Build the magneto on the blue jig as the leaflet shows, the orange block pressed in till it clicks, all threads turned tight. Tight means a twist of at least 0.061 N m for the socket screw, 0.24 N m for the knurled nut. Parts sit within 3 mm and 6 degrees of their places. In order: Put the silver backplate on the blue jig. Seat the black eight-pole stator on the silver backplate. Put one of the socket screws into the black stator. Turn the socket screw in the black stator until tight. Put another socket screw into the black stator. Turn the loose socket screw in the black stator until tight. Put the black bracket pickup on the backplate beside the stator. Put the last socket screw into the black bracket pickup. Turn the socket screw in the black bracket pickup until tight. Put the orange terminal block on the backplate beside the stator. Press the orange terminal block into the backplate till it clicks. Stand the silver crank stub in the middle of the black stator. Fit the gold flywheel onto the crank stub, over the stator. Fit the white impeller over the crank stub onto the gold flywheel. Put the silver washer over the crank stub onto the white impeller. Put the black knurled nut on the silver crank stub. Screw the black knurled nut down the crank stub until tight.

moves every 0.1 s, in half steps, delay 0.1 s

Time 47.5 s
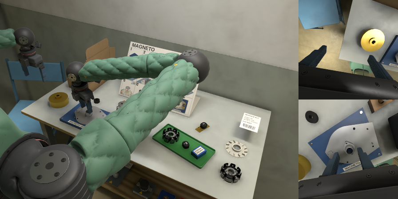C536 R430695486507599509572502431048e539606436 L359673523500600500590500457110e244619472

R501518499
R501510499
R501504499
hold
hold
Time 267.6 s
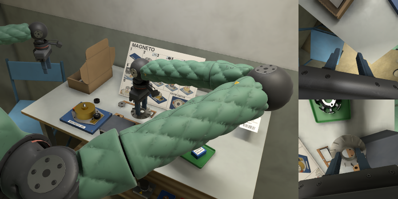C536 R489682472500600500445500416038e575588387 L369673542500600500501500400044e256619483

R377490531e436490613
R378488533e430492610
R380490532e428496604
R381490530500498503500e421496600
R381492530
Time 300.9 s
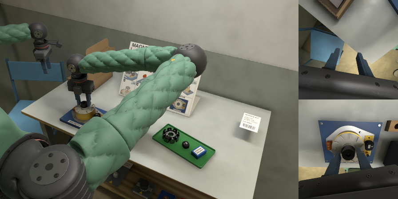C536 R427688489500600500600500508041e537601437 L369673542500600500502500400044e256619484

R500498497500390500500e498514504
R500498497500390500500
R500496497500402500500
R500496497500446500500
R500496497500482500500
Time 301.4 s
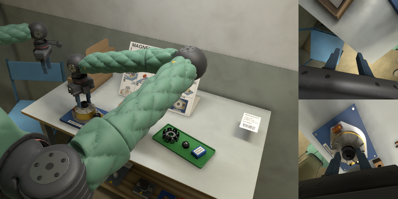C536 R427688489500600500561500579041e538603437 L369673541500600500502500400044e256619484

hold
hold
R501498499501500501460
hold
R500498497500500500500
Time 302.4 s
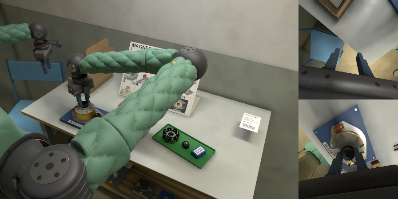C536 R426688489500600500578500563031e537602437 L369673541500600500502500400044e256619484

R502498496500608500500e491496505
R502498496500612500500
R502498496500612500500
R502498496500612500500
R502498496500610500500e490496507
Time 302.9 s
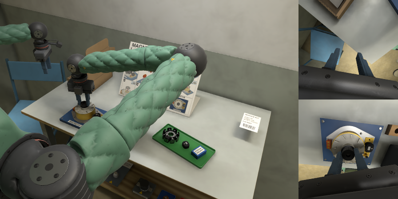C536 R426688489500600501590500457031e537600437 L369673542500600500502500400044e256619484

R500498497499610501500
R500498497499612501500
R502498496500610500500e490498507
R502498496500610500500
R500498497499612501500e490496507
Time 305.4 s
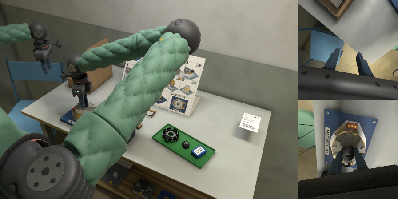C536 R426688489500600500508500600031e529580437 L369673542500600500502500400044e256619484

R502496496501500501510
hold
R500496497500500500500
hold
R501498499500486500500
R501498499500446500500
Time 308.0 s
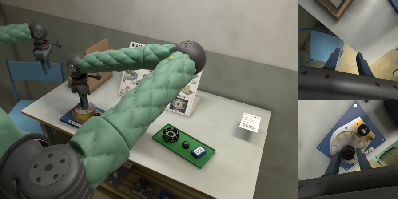C536 R427688489501600500566499425041e536599437 L369673541500600500501500400044e256619484

R501496499500388500500
R501496499500390500500
R500498497499392501500e497520506
R502498496500392500500
R500498497500390500500
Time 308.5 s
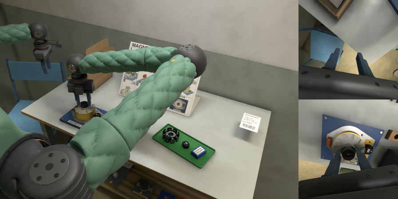C536 R426688489500600500598500518041e537601437 L369673541500600500502500400044e256619484

R500498497500388500500e498514504
R500496497500402500500
R501496499500444500500
hold
hold
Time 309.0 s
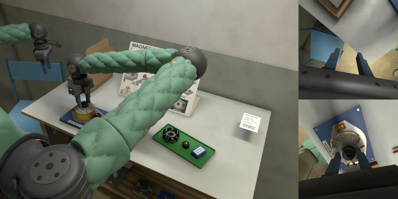C536 R427689489500600500559500581041e538603437 L369673541500600500502500400044e256619484

R500496497501500501460
hold
hold
hold
R500498497500502500500
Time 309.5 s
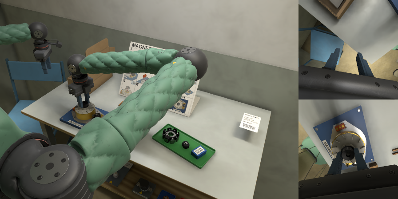C536 R427688489499600500558500581031e538603436 L369673541500600500502500400044e256619484

R500498497500534500500
R500498497500578500500e490496507
R500498497500604500500
R500498497500610500500
R502498496500610500500
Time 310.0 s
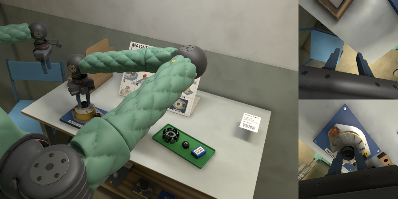C536 R426688489500600500593500536031e537601437 L369673541500600500501500400044e256619484

R502498496500610500500e494502505
R502498496500612500500
R500498497500610500500e490494507
R500498497500610500500
R500498497500610500500
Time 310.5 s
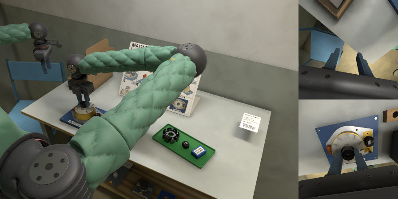C536 R426689489500600501573500431031e536598437 L369673541500600500501500400044e256619484

R502498496499610501500e496502504
R502498496499612501500
R502498496500612500500
R500498497500612500500e490494507
R500498497500612500500
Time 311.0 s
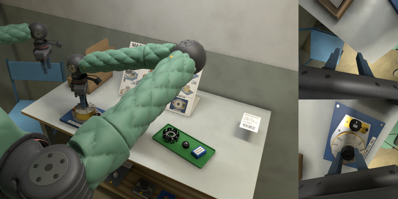C536 R427689489500600500489500401031e536596437 L369673541500600500502500400044e256619484

R500498497500610500500
R500498497499612501500e491496505
R500498497499612501500
R500498497500612500500
R499498496500612500500e491494505
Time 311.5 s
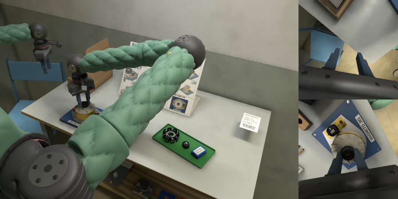C536 R427689489500600500406500467031e534592437 L369673541500600500501500400044e256619484

R500498497500612500500
R500498497500612500500
R500498497499610501500e493492504
R500498497501608501500
R500498497500610500500
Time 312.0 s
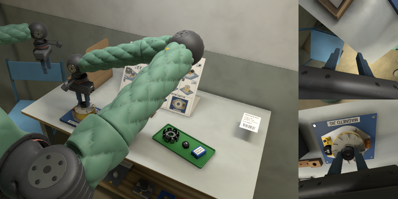C536 R427689489500600500423500563031e532587437 L369673541500600500502500400044e256619484

R500498497500612500500e487490507
R500498497500610500500
R500498497501610501500
R500498497500580500500
R500498497500534500500
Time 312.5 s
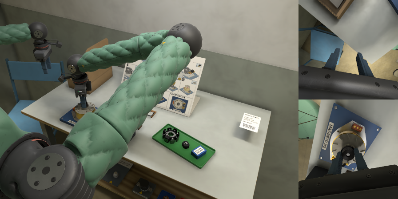C536 R426689489500600500506500600031e530582437 L369673541500600500502500400044e256619484

hold
hold
R500498497500500500510
hold
hold
hold
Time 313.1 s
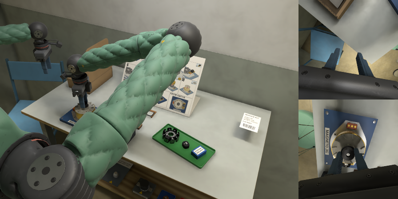C536 R426689489500600500509500600041e530582437 L369673541500600500502500400044e256619484

R502496496501486501500e500508503
R503496497501446501500
R501496499500408500500
R500498497500392500500e504532507
R500498497500388500500
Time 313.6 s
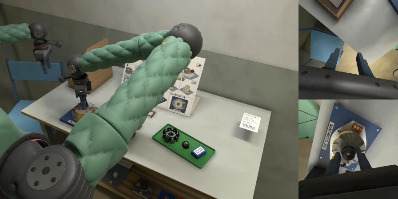C536 R426689489500600500452500588041e531585437 L369673541500600500502500400044e256619484

R500498497500390500500
R501498499500388500500e505530506
R501496499500388500500
R500496497500388500500
R502498496501390501500e500524506
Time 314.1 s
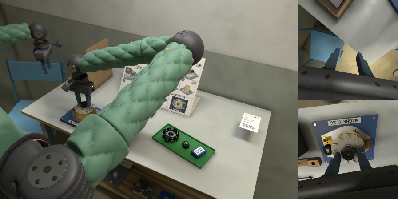C536 R426689489500600499400500504041e534591437 L369673541500600500502500400044e256619484

R502498496501390501500
R500496497500390500500
R500496497500390500500
R501498499500388500500e500522506
R501498499500388500500
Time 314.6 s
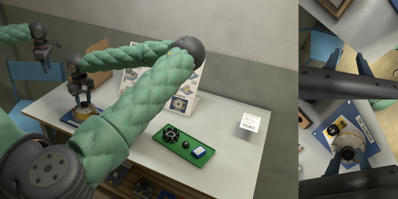C536 R427689489500600499437500422041e535595437 L369673541500600500501500400044e256619484

R500496497500388500500
R500498497501388501500e497520506
R501498499500390500500
R501498499500386500500
R500498497500388500500e501522504
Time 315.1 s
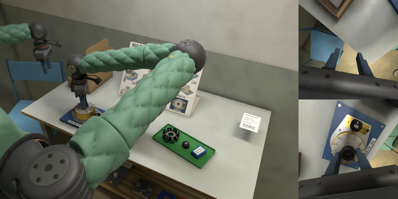C536 R426689489501600500545500411041e536598437 L369673541500600500501500400044e256619484

R502498496500390500500
R500496497500400500500
R500496497500444500500e494508505
hold
hold
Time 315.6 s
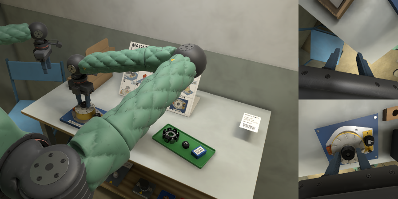C536 R427689489501600500590500457041e536599437 L369673541500600500501500400044e256619484

hold
R501498499500500500460
hold
hold
R500496497
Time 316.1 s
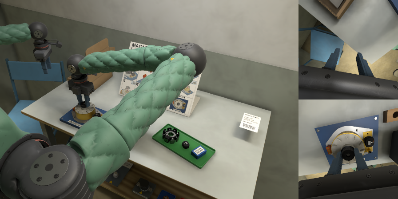C536 R427689489501600500590499457031e536600437 L369673541500600500502500400044e256619484

R500496497501514501500
R500496497501556501500
R500496497500594500500
R500496497500608500500e490494507
R500496497500610500500
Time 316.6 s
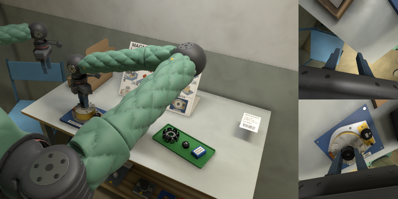C536 R427689489501600500551500414031e536598437 L369673542500600500502500400044e256619484

R500496497500610500500
R500496497501610501500
R502496496501612501500e493494504
R500496497500612500500
R500496497500612500500
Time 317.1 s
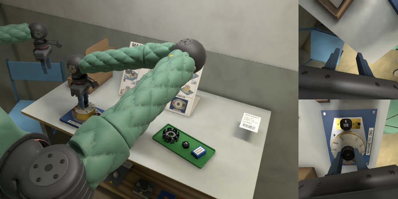C536 R427689489500600500453500411031e535595437 L369673541500600500502500400044e256619484

R500496497500612500500e491496505
R500496497500614500500
R500496497500612500500
R500496497500612500500e487490507
R500496497500612500500
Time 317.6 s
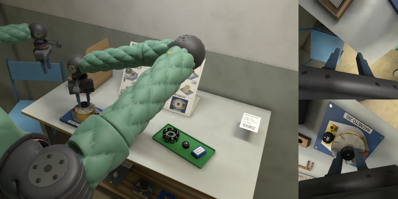C536 R427689489500600500400500494031e534591437 L369673541500600500502500400044e256619484

R500496497500614500500
R500496497500614500500e488490505
R500496497500612500500
R500496497500614500500
R501496499500616500500e488488505
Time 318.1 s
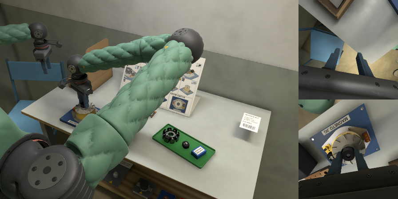C536 R426689489500600500443500582032e532587437 L369673541500600500502500400044e256619484

R503496497500616500500
R502496496500602500500
R502496496500560500500
R502496496500522500500
hold
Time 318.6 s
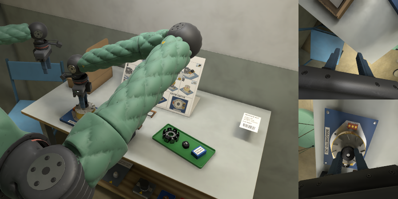C536 R426689489500600500507500600031e530583437 L369673542500600500502500400044e256619484

hold
R500496497500502500510
hold
hold
hold
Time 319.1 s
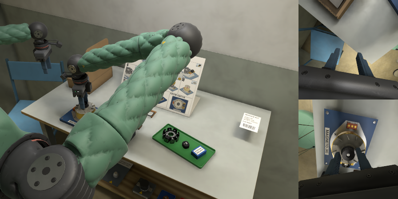C536 R426689489500600500508500600041e530583437 L369673541500600500501500400044e256619484

R500498497500486500500
R500498497500444500500e498516507
R502498496500408500500
R503496497500392500500
R501496499500388500500
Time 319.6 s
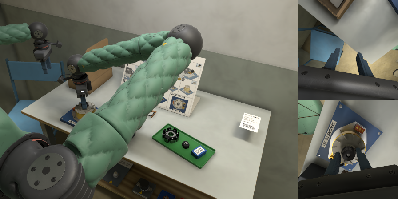C536 R427689489500600500444500583041e532586437 L369673541500600500502500400044e256619484

R501498499500390500500e501526507
R500498497500394500500
R500496497501430501500
R500498497501474501500
hold
